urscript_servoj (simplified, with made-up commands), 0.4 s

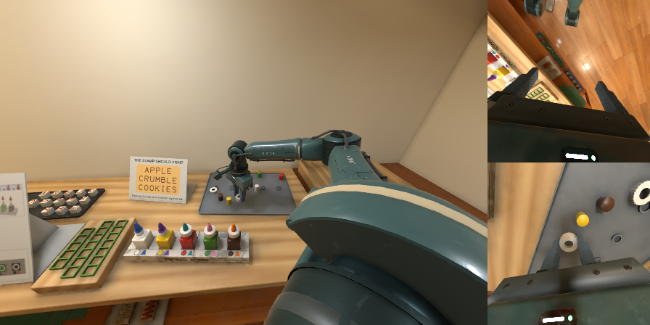R joints 80 73 -92 96 -94 78 -57, 435 -423 51, 0 0 -100, 99 -16 0, 32. L joints 115 48 -86 126 -63 98 -99, 316 156 280, 0 0 -100, 0 100 0, 110. Torso joints 386. Base. Head -48 31. Camera 89 -67 517, 57 -63 -52, -74 -67 0
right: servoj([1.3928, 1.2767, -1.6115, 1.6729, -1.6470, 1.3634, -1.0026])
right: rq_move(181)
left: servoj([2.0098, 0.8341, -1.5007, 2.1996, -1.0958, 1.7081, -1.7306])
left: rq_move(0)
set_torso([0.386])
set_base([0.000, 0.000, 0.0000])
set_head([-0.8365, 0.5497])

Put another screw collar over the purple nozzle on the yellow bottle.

right: servoj([1.5576, 1.1976, -1.5628, 1.7765, -1.5744, 1.5685, -1.1929])
right: rq_move(255)
set_base([0.000, 0.000, 0.0005])
